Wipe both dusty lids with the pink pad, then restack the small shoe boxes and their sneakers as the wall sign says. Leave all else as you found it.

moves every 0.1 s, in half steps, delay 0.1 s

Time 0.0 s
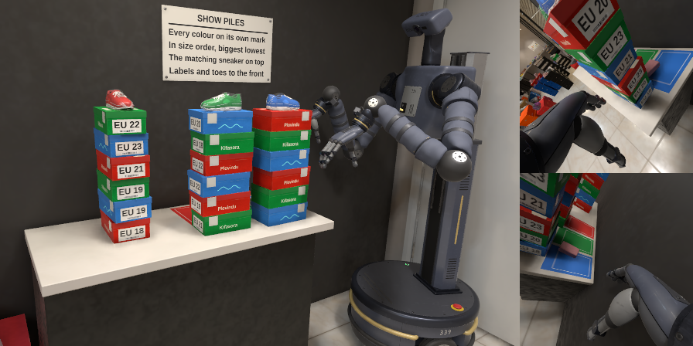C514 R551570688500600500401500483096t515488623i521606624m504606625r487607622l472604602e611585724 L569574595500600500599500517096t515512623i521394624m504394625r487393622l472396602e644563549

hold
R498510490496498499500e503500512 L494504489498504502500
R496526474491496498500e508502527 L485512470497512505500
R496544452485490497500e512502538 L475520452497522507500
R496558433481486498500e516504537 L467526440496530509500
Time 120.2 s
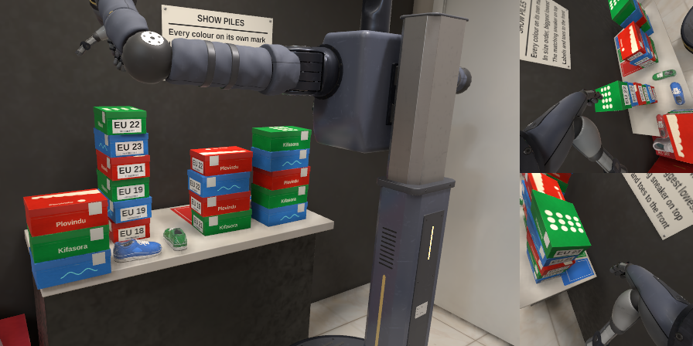C514 R569537635505599511408500539096t515475616i521618616m504620617r488619613l473612596e669502616 L398500530453588503451477416096t515525616i521381616m504381617r488380614l472384593e444497460

L487544585510534506500
L491552580513534503500e492508530
L496560577515532501500
L499564572516532501500
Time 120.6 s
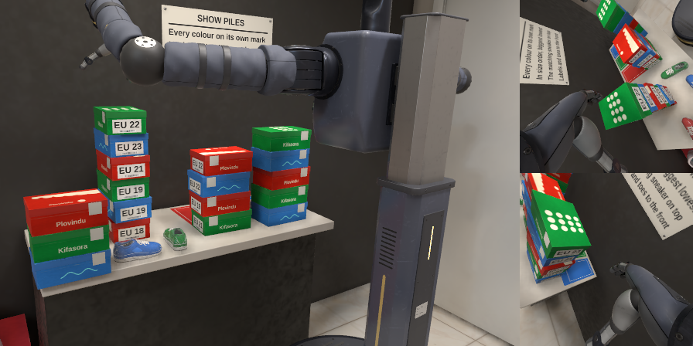C514 R569537635505599511408500539096t515475616i521618616m504620617r488619613l473612596e669502616 L396510547453586521434481427096t515525616i521381616m504381617r488380614l472384593e441499468

L502566567516530501500
L503554553514524499500
L501538535510516498500
L501518516506508499500
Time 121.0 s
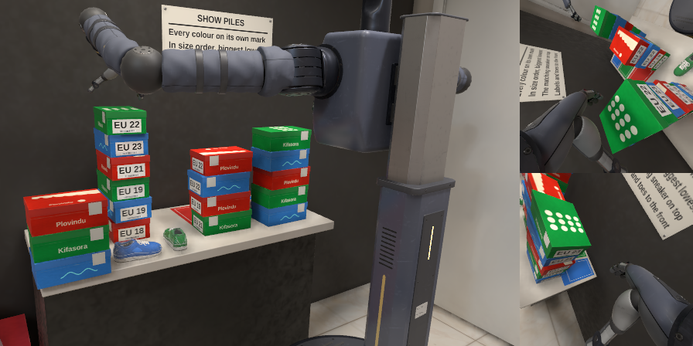C514 R569537635505599511408500539096t515475616i521618616m504620617r488619613l473612596e669502616 L396523561460583539420489441096t515525616i521381616m504381617r488380614l472384593e439504473

hold
L502498500
hold
L500504500
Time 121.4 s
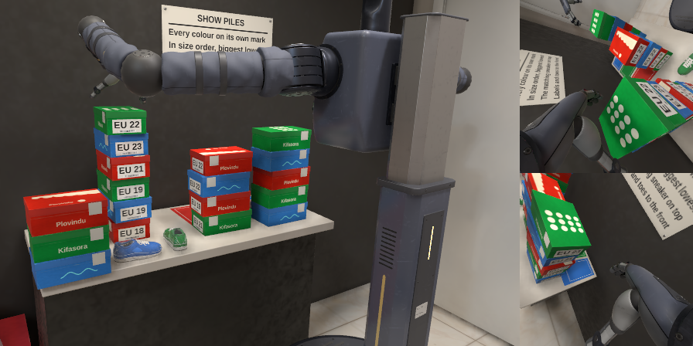C514 R569537635505599511408500539096t515475616i521618616m504620617r488619613l473612596e669502616 L396524563461582541419490442096t515525616i521381616m504381617r488380614l472384593e439504473

L500522500
L500540500t500498501i500505503m500504503r500505503l500504504
L500546498t500495503i500506504m500505504l500505504
L500538498t500495503i500506504m500505504r500505503l500505504
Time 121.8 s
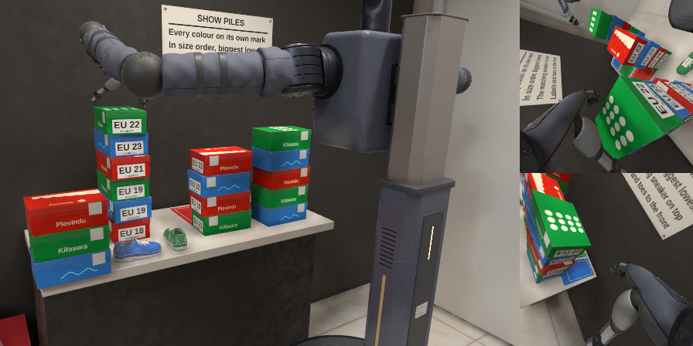C514 R569537635505599511408500539096t515475616i521618616m504620617r488619613l473612596e669502616 L396530563461582541419490442096t515525616i521384618m504383619r488383615l472386595e440506472

L500526500i500506503m500506503r500505503l500505503
L500518500t500497501i500501500m500506503r500504503l500505504
Lt501502499m500506503r500504503l500505504
Lt501502499m500505503r500505503l500505503
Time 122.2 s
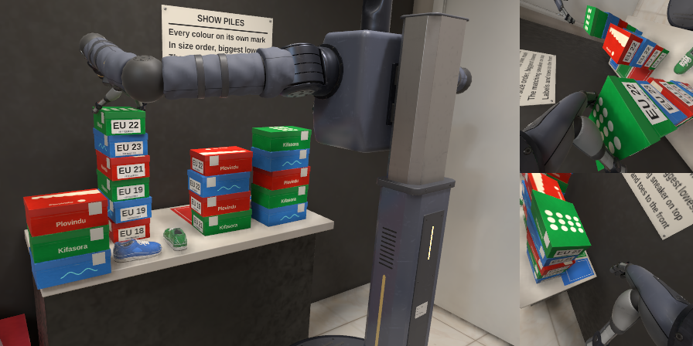C514 R570537635505599511408500539096t515475616i521618616m504620617r488619613l473612596e669502616 L397535563461582541419490442096t513521618i520387620m504390623r488389619l472392600e440507471

Lm500505502r500506502l500505503
Lt501499500i501500500m500501500r500504501l500501501
L500502500t501491503i501503501m500501499
Lt500484505i500507502m500503500r500502501
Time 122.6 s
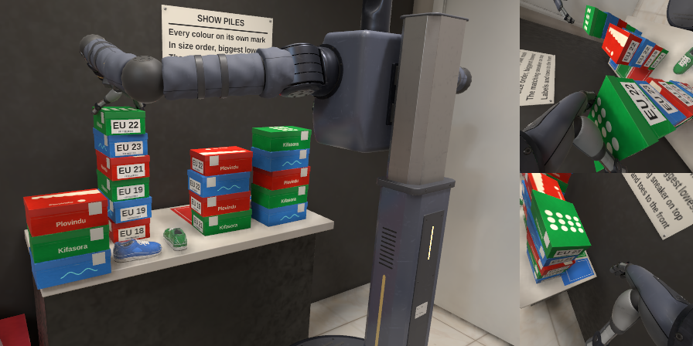C514 R570537635505599511408500539096t515475616i521618616m504620617r488619613l473612596e669502616 L396536563461582541419490442096t515522618i521387620m504392625r488393621l472396603e440507471

L500500498t500482506i500509503m500506501r500504501
L499492496t501486504m500508501r500504501
L502482489500496500500m500509501r500506502
L505476464502486500500t500489503
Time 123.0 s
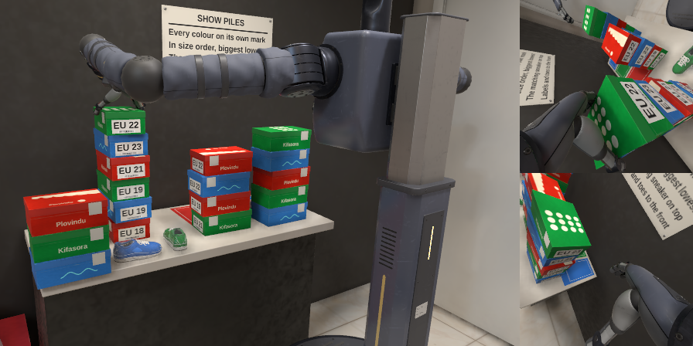C514 R569537635505599511408500539096t515475616i521618616m504620617r488619613l473612596e669502616 L396535562460583540419489442096t516515621i521389620m504391624r488392621l472397603e440507470

L508472435502476500500t496490502
L512476412500468500500
L512482403500464500500
L512490403502464500500t495490502i500507503m501509502r500507502
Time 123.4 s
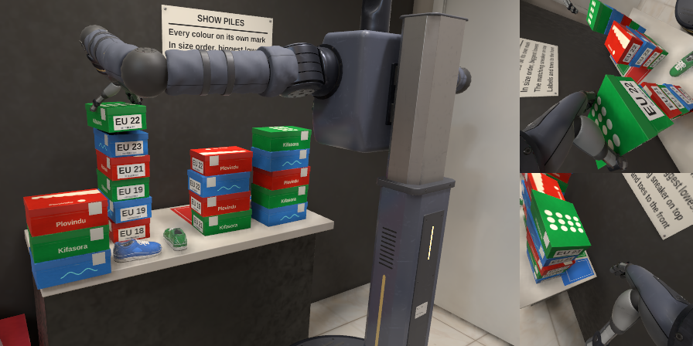C514 R569537635505599511408500539096t515475616i521618616m504620617r488619613l473612596e669502616 L398530546453582531433489427096t517516621i521389620m504392624r488392622l472397603e448500451

L510494406500464500500
L507496407500464500500t494491501e563464423
L503496411500464500500
L498496416500464500500
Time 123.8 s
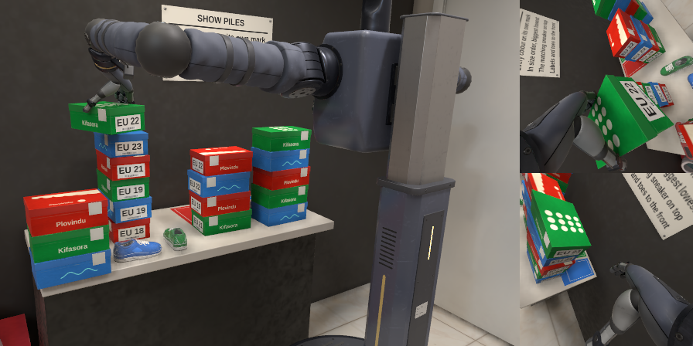C514 R569537635505599511408500539096t515475616i521618616m504620617r488619613l473612596e669502616 L399529525446582518456490411096t515516621i521389620m504392625r488393622l472397603e462491433

L496500423500464498500
L490502435500464498500
L482504447498464500500
L470508466498464500500
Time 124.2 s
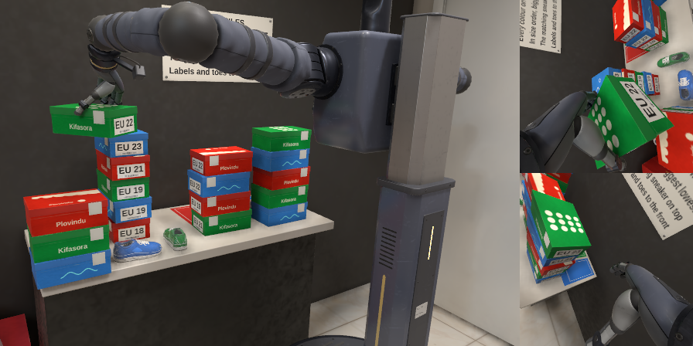C514 R569537635505599511408500539096t515475616i521618616m504620617r488619613l473612596e669502616 L397529506443582499486490401096t515516620i521389620m504392625r488393622l472397603e472485426

L458514486500464500500
L450526505500464500500
L448536517500462500500t496492501i500508503m500510501r501507501
L458546515500462502500
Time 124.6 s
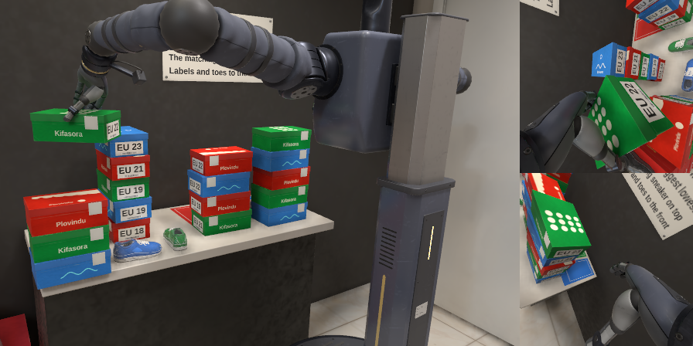C514 R569537635505599511408500539096t515475616i521618616m504620617r488619613l473612596e669502616 L386535506446583483515490402096t515516620i521389620m504392625r488393622l472397603e466485431

L470554502500464502500
L485560487500464502500
L496564474500464500500
L503568465500464500500
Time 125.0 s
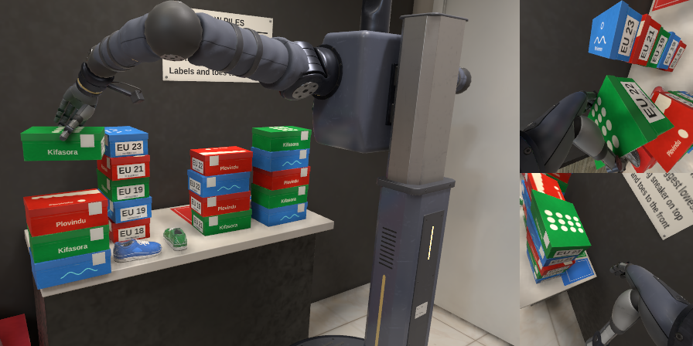C514 R569537635505599511408500539096t515475616i521618616m504620617r488619613l473612596e669502616 L382547504452582471539490408096t514516620i521390621m504393625r488393621l472397603e461487435

L506572462498464500500
L508562470500474500500
L506548480500484500500
L504524489500492500500
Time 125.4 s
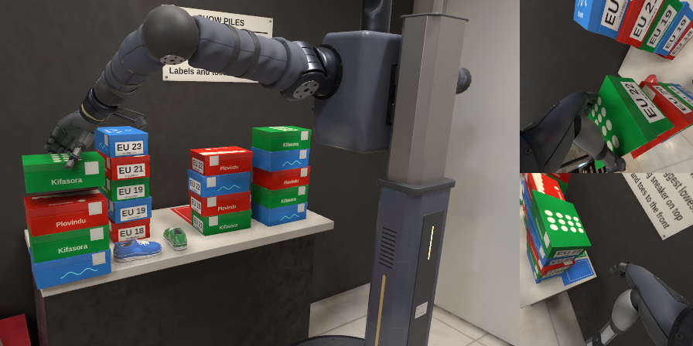C514 R569537635505599511408500539096t515475616i521618616m504620617r488619613l473612596e669502616 L383562496460582460558490419096t514516620i521390621m504393625r488393621l472397603e460488436

L503506497
Lt497492502i499507503r501508502
hold
hold
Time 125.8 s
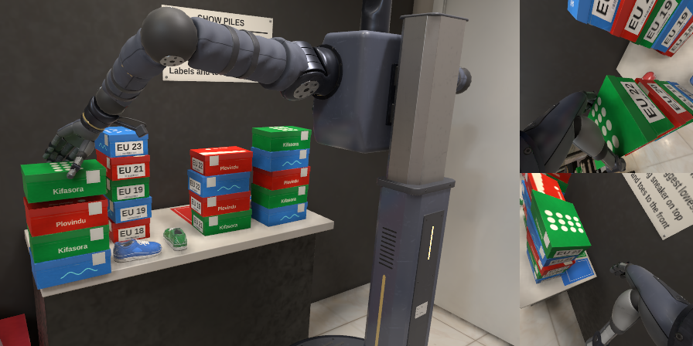C514 R569537635505599511408500539096t515475616i521618616m504620617r488619613l473612596e669502616 L384564495461582459560490421096t515517620i521389621m504393625r488394622l472397603e460488436

hold
L502506498
L503516497t497493501i499506502m501506501r500505501
L503516497t499498501i500502501m500502501r500502500
L502510500t500501500i500499500m500499500r500499500
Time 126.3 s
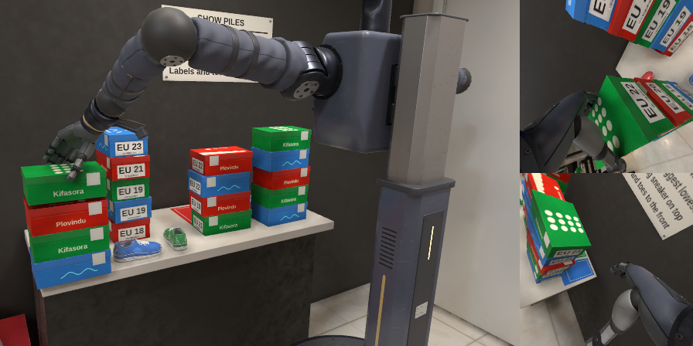C514 R569537635505599511408500539096t515475616i521618616m504620617r488619613l473612596e669502616 L384566495461583460560490420096t515517620i521389621m504393625r488394622l472397603e460489436

L500504500t500502499i500498499m500498499r500498499l500498499
L500502500t499502498i500497498m500497498r500497498l500497498
Lt501503498i500497497m500496497r500496498l500496497
Lt499506496i500493494m500490493r500492495l500488491
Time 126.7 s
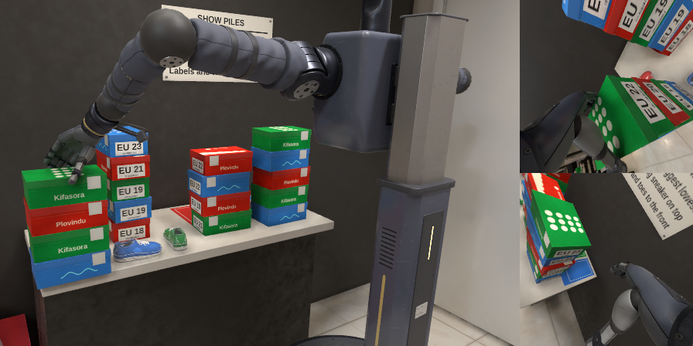C514 R569537635505599511408500539096t515475616i521618616m504620617r488619613l473612596e669502616 L384567495460582459560490420096t515522618i521385618m504389623r488390620l473396602e459489436

Lt498504497i500495496r500491495
Lt498501498i500498499r500492495l499491493
L500496500t501499500l499497497
L500474502500502502500
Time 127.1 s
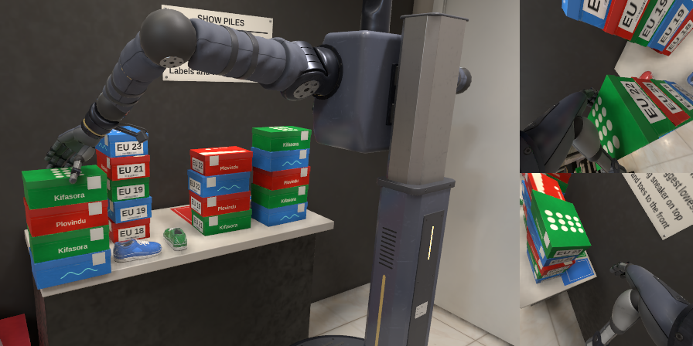C514 R569537635505599511408500539096t515475616i521618616m504620617r488619613l473612596e669502616 L384567495461582459560490420096t513525615i521380615m504381617r488381614l472384594e459489436

L504450507500506502500e514492487
L509434521500516500500r499500500
L511430534502526502500
L514438546502534502500
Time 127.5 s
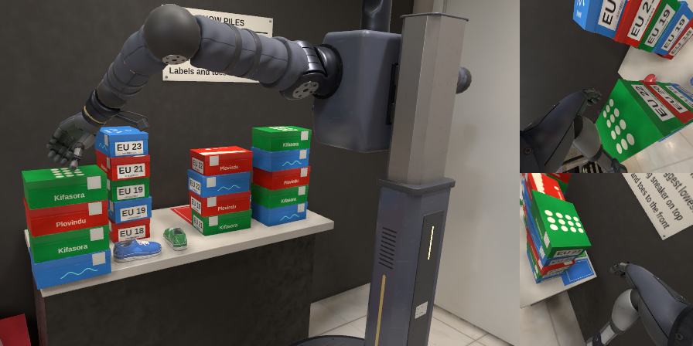C514 R569537635505599511408500539096t515475616i521618616m504620617r488619613l473612596e669502616 L385556498456582464553491415096t515525615i521381616m504381617r488380614l472387595e463486433

L515450550502538502500
L515460552504538501500
L516466554504538501500
L516468556502538502500
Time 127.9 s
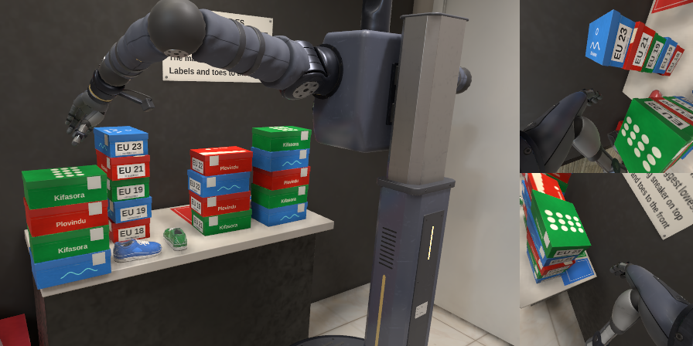C514 R569537635505599511408500539096t515475616i521618616m504620617r488619613l473612596e669502616 L388545510447582480527493404096t515525615i521381616m504381617r487380614l472387595e463485433

L515468558502538502500
L514466565502538502500
L515468570502538502500
L515470579500538502500
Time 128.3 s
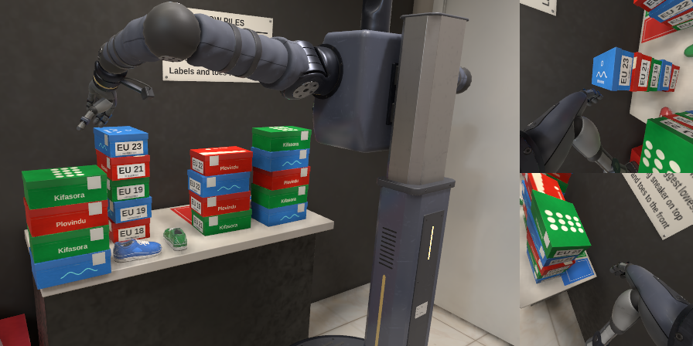C514 R569537635505599511408500539096t515475616i521618616m504620617r488619613l473612596e669502616 L391538525443582497498495400096t515525615i521381616m504381617r487380614l472387595e459489437

L514472585501538504500
L511482581499538504500
L510496574497538503500
L508506564498538500500
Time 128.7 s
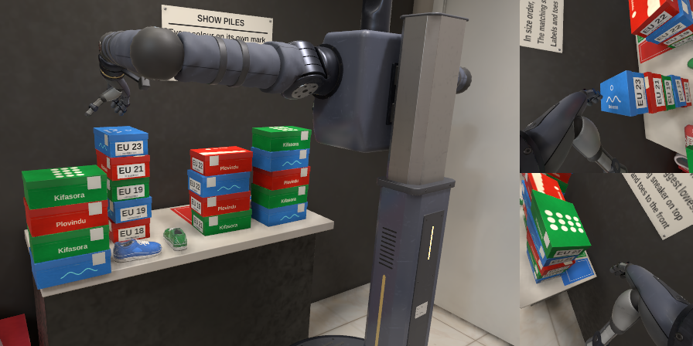C514 R569537635505599511408500539096t515475616i521618616m504620617r488619613l473612596e669502616 L394533545443581516465494406096t515525615i521381616m504381617r487380614l472387595e450499448

L504512554498538500500
L502516547496538501500
L501518545496538501500
L501520543496536501500
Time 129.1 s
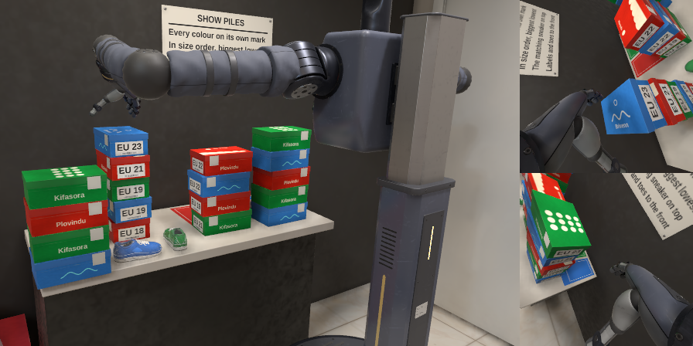C514 R569537635505599511408500539096t515475616i521618616m504620617r488619613l473612596e669502616 L395536556449581528442492419096t515525615i521381616m504381617r487380614l472387595e444507460

L500522537496536499500
L500518529496530499500
L500514520498520500500
L500506508498510500500
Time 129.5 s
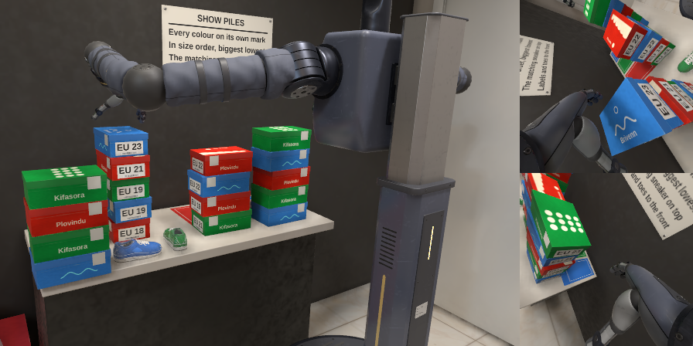C514 R569537635505599511408500539096t515475616i521618616m504620617r488619613l473612596e669502616 L396540564458582538424490436096t515525615i521381616m504381617r487380614l472387595e441512471

L500500502
hold
hold
L500522498e502498491
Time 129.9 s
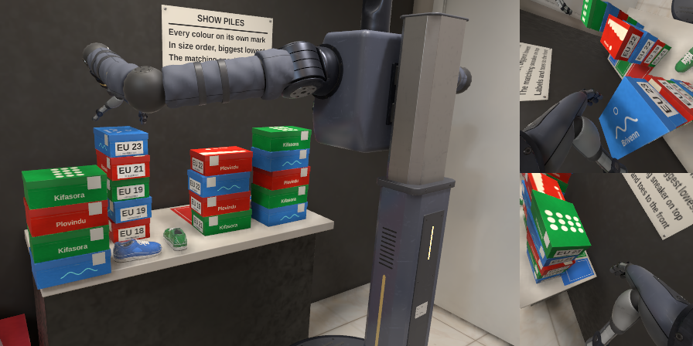C514 R569537635505599511408500539096t515475616i521618616m504620617r488619613l473612596e669502616 L396540565459583538422490438096t515525615i521381616m504381617r487380614l472387595e440512472

L500544498t500498502i500503503m500504503r500505503l499508506
L500546498t500495503r500506504l500512508
L500538500i500505503m500505503
L500528500i500507504m500505503r500505503l500505503
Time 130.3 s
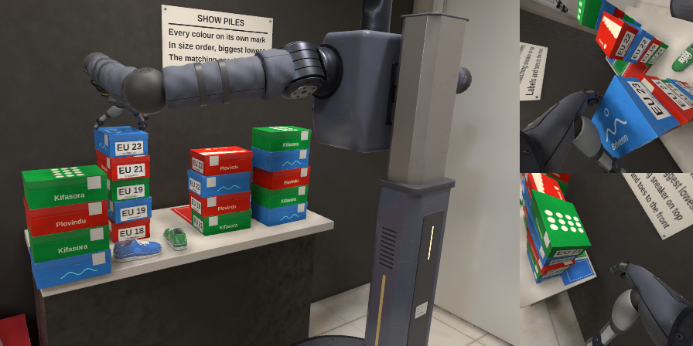C514 R569537635505599511408500539096t515475616i521618616m504620617r488619613l473612596e669502616 L396549564458583538422490438096t515522618i521383618m504384620r487385617l473398603e441514471

L502518500t500498501m500505503r500505503l499505503
L500508500t500501500i501500500m500504503r500505503l499505502
Lt501502499i501499499m500505503r500505503l500504502
Lm500505503r500505502l500502501
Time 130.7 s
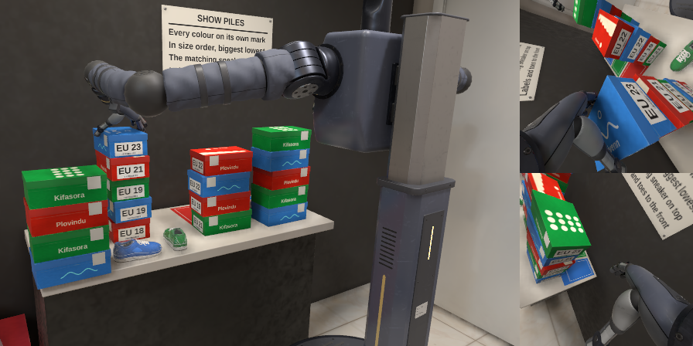C514 R570537635505599511408500539096t515475616i521618616m504620617r488619613l473612596e669502616 L396551564459582538422490438096t514521618i521386620m504390623r487390620l472405607e441514471

Lm500505502r500506501l500509502
Lt501498501m500501500r500501500l500492496
Lt500491504i500504502m500501500r500501500l500488494
Lt500484505i500508503m500503500
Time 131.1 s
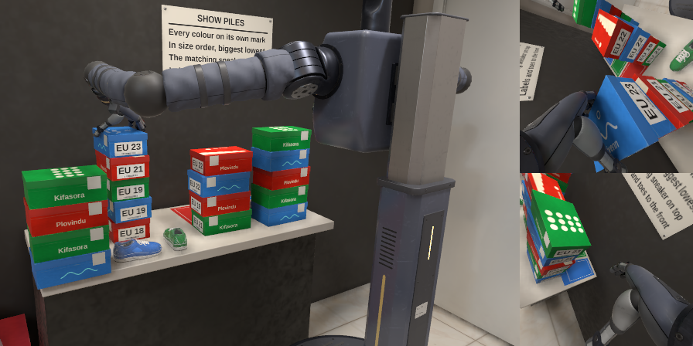C514 R570537635505599511408500539096t515475616i521618616m504620617r488619613l473612596e669502616 L396552564459583538422490438096t515523617i521385619m504392625r487393621l472404606e441514471

L502492500t501482505i499509503m500506500r501504501
L509482502502504500500t501486504i500509503m500508501r501503501
L529468510502512500500t500490503m500509501r500505501
L555458517500520500500t497490502
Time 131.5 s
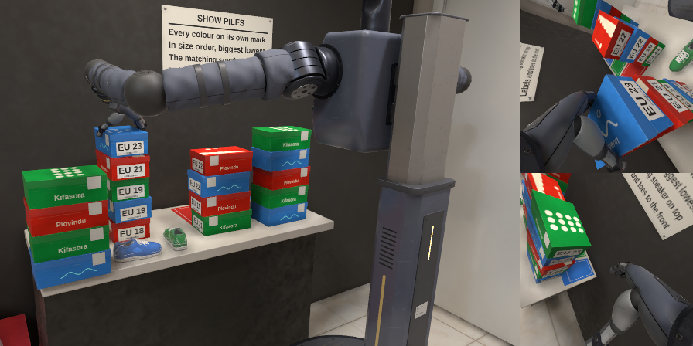C514 R569537635505599511408500539096t515475616i521618616m504620617r488619613l473612596e669502616 L397550565459582539421490440096t517516621i521389620m504391624r488392621l472396602e441514471

L578460522500528500500t496490502
L594466527500536500500
L598470528500538500500e495496515
L597472530500538500500t495491502r501504501e496500519
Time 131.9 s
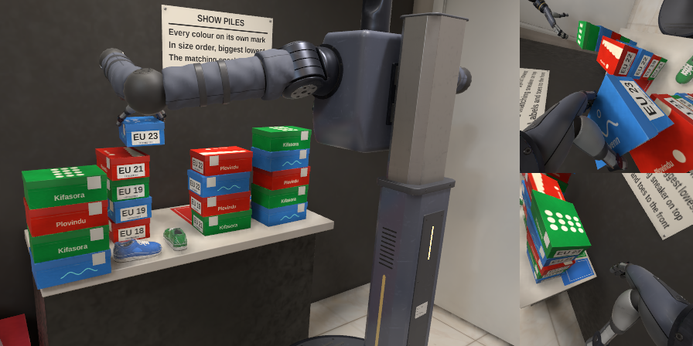C514 R569537635505599511408500539096t515475616i521618616m504620617r488619613l473612596e669502616 L418541571471582549408489463096t516516621i521389620m504392624r487392621l472396602e440513473

L598474530502538500500e494504530
L600476530500536498500e495506534
L598476528500536498500e494506540
L598478530500536498500e494506550
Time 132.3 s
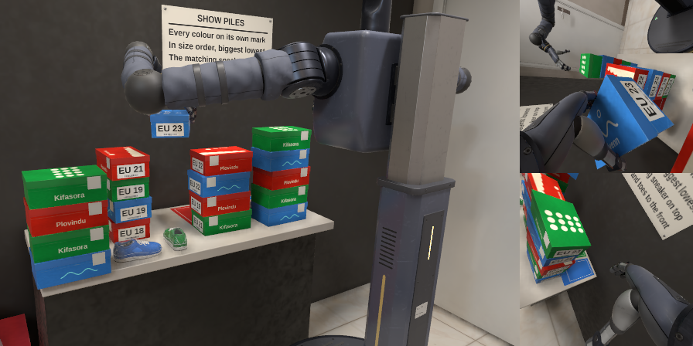C514 R569537635505599511408500539096t515475616i521618616m504620617r488619613l473612596e669502616 L438536577484582555401490487096t515516621i521389620m504392624r487392621l472396602e439514480

L598478530500536500500t495491501i500505502r501505502e496506556
L598478530500536500500e498508558
L598480530500536500500e500506567
L599482532500536498500t497493501i500506502m500510501r500508502e503504573
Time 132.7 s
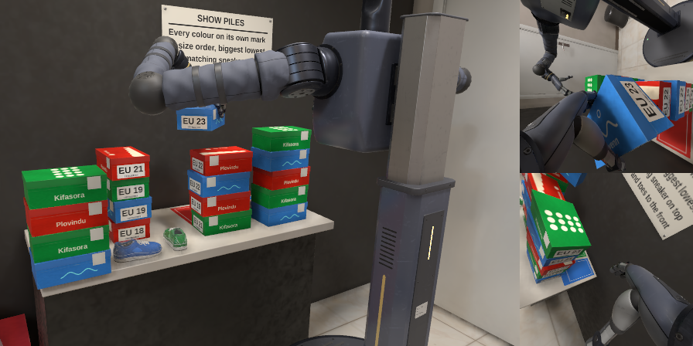C514 R569537635505599511408500539096t515475616i521618616m504620617r488619613l473612596e669502616 L464531585502582557402489518096t514515621i522389620m504391624r488392621l472396602e439516493

L599484534500536498500
L599486534500536500500
L599488534500536500500
L599490534502536500500
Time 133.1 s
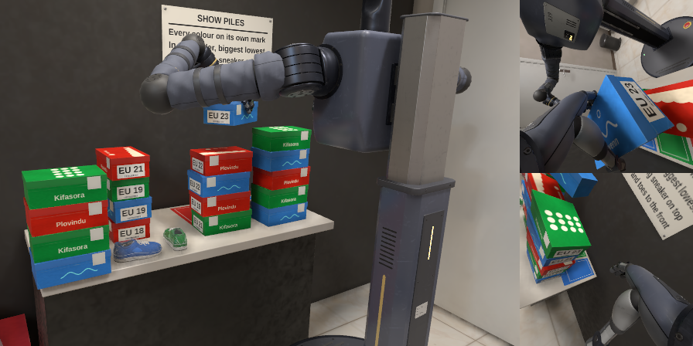C514 R569537635505599511408500539096t515475616i521618616m504620617r488619613l473612596e669502616 L484529592516583554410490542096t514516620i521390620m504392624r487393621l472396602e442517512

L600494536502538498500e532498591
L598498536500538498500e538494592
L598500536500536500500e546494592
L593506535500534500500e551498585
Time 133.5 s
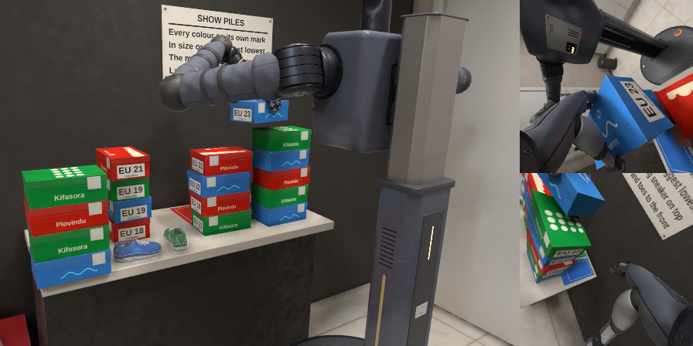C514 R569537635505599511408500539096t515475616i521618616m504620617r488619613l473612596e669502616 L506528600531582547426490566096t514516620i521390620m504392624r487393621l472396602e450516533

L571514528502526500500e542502561
L545518517502516500500
L520512506500508500500
hold
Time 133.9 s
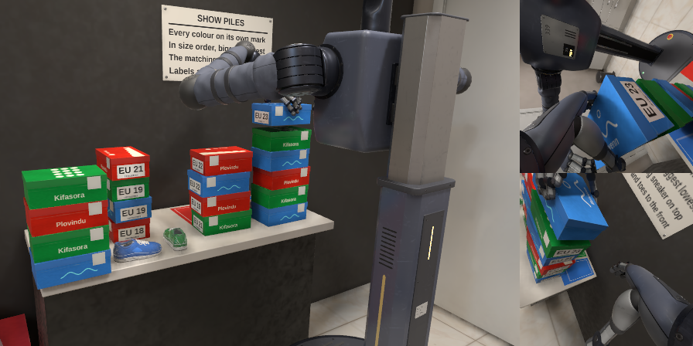C514 R570537635505599511408500539096t515475616i521618616m504620617r488619613l473612596e669502616 L521531605539582541438490578096t514516620i521390620m504392624r487393621l472396602e457517543

hold
hold
L500506500t498493502i500504502m500510502r500508502
L498516500t497494501i500503501m500508501r500506502
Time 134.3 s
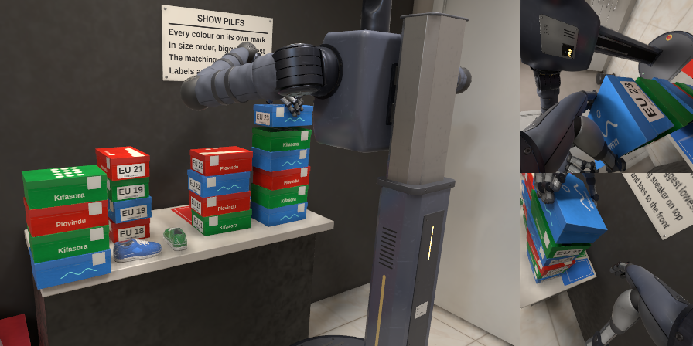C514 R569537635505599511408500539096t515475616i521618616m504620617r488619613l473612596e669502616 L521532605539582541439490578096t514516620i521390620m504392624r487393621l472396602e457517543

L498514498t499498501i500501501m500502501r500502501
L498508498t499500499i500500499m500499499r500499499l500499500
L500504498t499502499i500498499m500498499r500498498l500498499
L500504500t499502499i500497498m500497498r500496498l500496498
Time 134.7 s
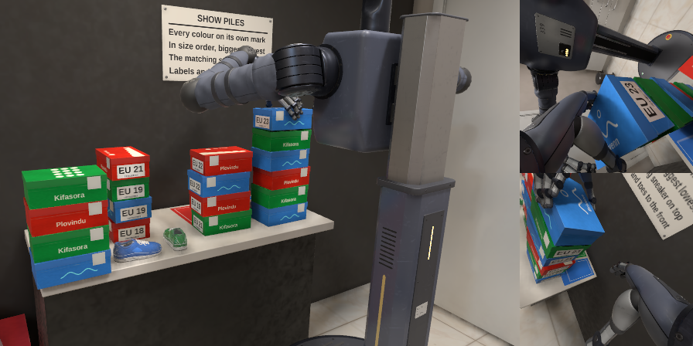C514 R569537635505599511408500539096t515475616i521618616m504620617r488619613l473612596e669502616 L520535605539582541439490578096t515519619i521389620m504391624r487392621l472395602e457519542

Lt500503498i500496497m500496497r500495498l500496497
Lt501505497i500492495m500491494r500491495l500494496
Lt500504497r500492495l500495496
Lt500503498i500497499r500494496
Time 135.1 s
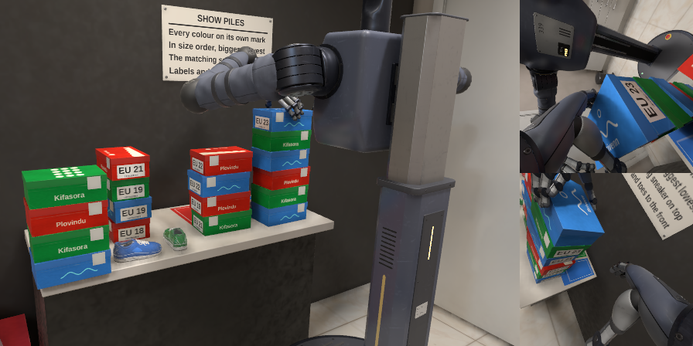C514 R569537635505599511408500539096t515475616i521618616m504620617r488619613l473612596e669502616 L520535605539582541438490578096t515523617i522382615m504384619r487384617l473391599e457519542

L500496498i500501502l500496497
L499476496
L494456493l499496497
L482450481l499496496
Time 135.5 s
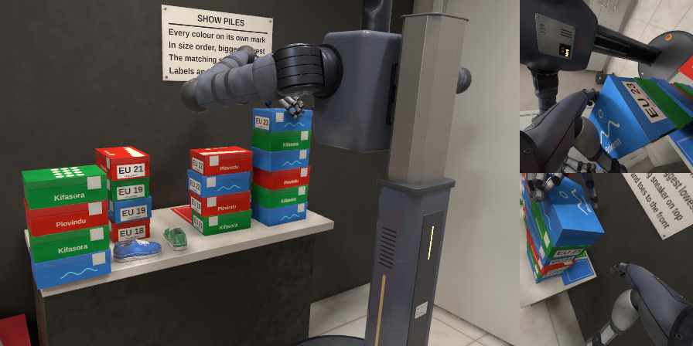C514 R569537635505599511408500539096t515475616i521618616m504620617r488619613l473612596e669502616 L520531605539582541438490578096t515525615i522381616m504381617r487380614l473387596e457516542

L466456466
L448476448e463492451
L432500433e453504426
L426520430e455514416
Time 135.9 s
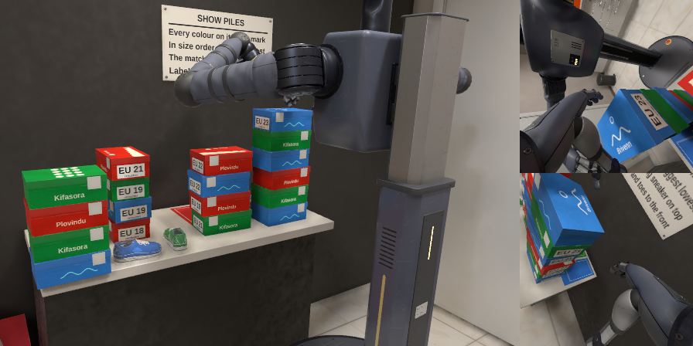C514 R570537635505599511408500539096t515475616i521618616m504620617r488619613l473612596e669502616 L509525594539582541438490578096t515525615i521382617m504381617r487380614l473386595e449515532

L425534436500498502500
L428554452501496506500
L434570469502496508500
L438578487500498508500
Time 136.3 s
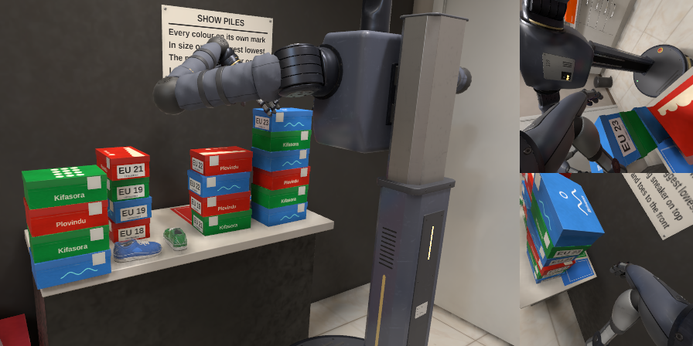C514 R569537635505599511408500539096t515475616i521618616m504620617r488619613l473612596e669502616 L495534583536583543437487577096t515525615i522382617m504381617r487380614l473387595e443520514

L436580499496500511500
L429574503490504512500e499502494
L427564503484508510500e497482505
L435546502483508508500e496472511
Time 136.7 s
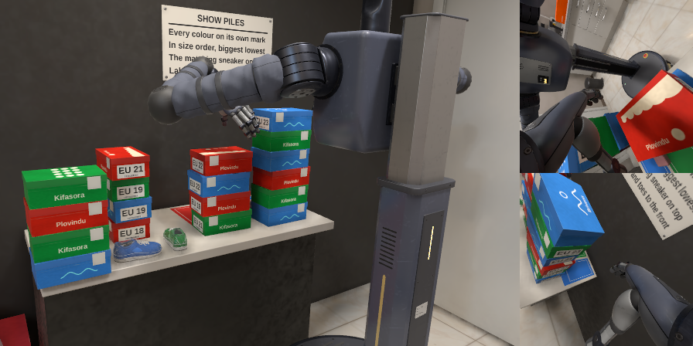C514 R569537635505599511408500539096t515475616i521618616m504620617r488619613l473612596e669502616 L479551582530587539439486578096t515525615i522382617m504381617r487380614l473387595e442521511

L453528498487506507500e497474513
L475512497493504504500e498482509
hold
hold
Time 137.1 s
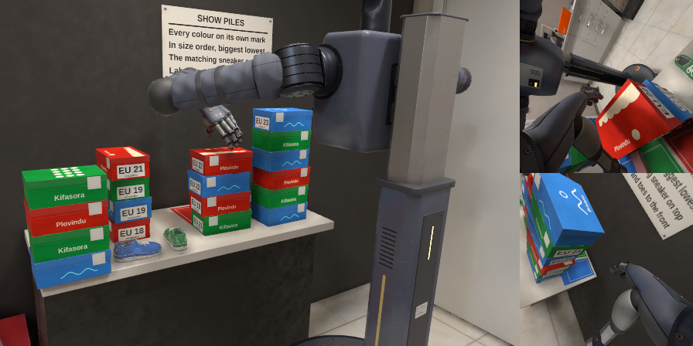C514 R569537635505599511408500539096t515475616i521618616m504620617r488619613l473612596e669502616 L470557582529591530443491582096t515525615i522382617m504381617r487380614l473387595e442517513

hold
L500522502
L500544502t500498502i500505503m500504503r500506503l499508506
L500546500t500495503m500505503r500506504l499512508
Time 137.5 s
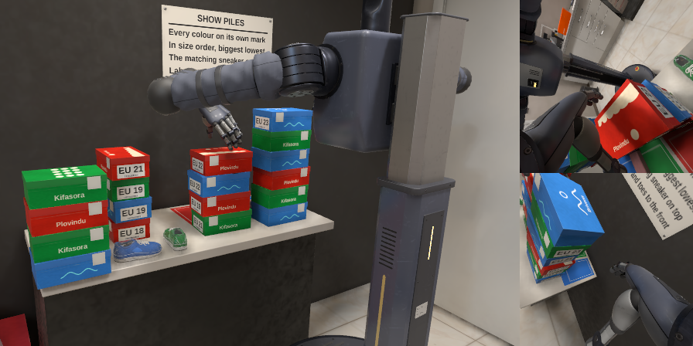C514 R570537635505599511408500539096t515475616i521618616m504620617r488619613l473612596e669502616 L471560582529591530443491582096t515525615i522382617m504381617r487380614l473387596e443520513

L500538500i500505504m500505504r500506504
L500528500t500496502i500505503m500505503r500505503l500505503
L500516500i500501500m500505503r500506503l500505503
L500510500t501500500m500506503r500506503l500505502
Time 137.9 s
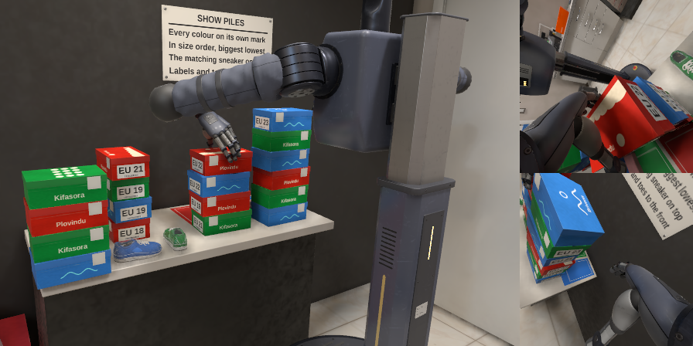C514 R570537635505599511408500539096t515475616i521618616m504620617r488619613l473612596e669502616 L471567582529591530443491582096t514521618i521387620m504387622r487388619l473401605e443522513

Lt501502499i500499499m500505503r500505502l500503502
Lm500505502r500504501l500502501
Lm500505501r500501500l500509502
Lt500494502i500501500m500500499l499490495
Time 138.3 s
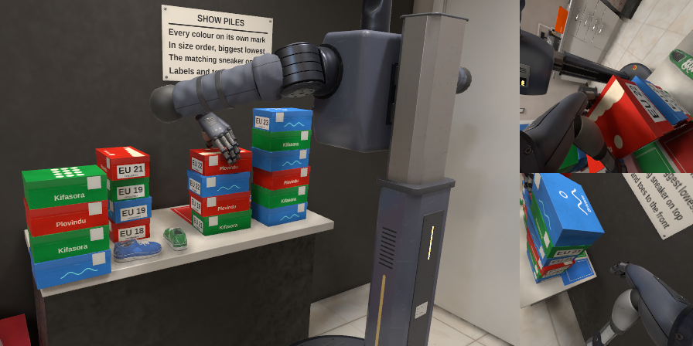C514 R569537635505599511408500539096t515475616i521618616m504620617r488619613l473612596e669502616 L471568582529591530443491582096t515523617i521386619m504393625r487393621l473406607e443522513

Lt500487505i500504502m500501500
L498498500t500481506i500507503m500503501r500501501
L498490500500498500500i500508502m500507501
L500482498500496500500t501487503i499509503m500508501r500504501
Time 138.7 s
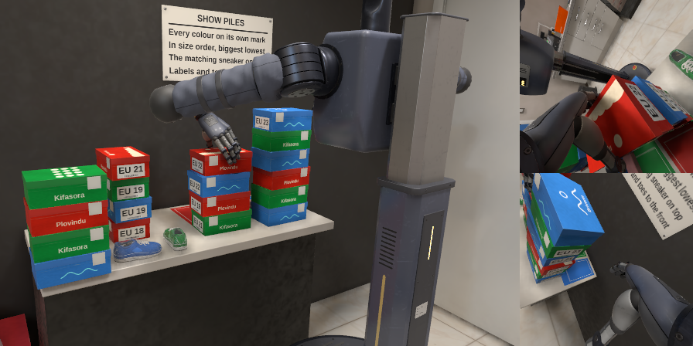C514 R569537635505599511408500539096t515475616i521618616m504620617r488619613l473612596e669502616 L470567582529591530443491581096t515515621i521387620m504391625r487391621l472396602e443522513

L497476497500488500500m500509501r501507502
L495476495500480500500t498490502i500507503
L492480491500472500500t496491501r501506502
L488486490500466500500
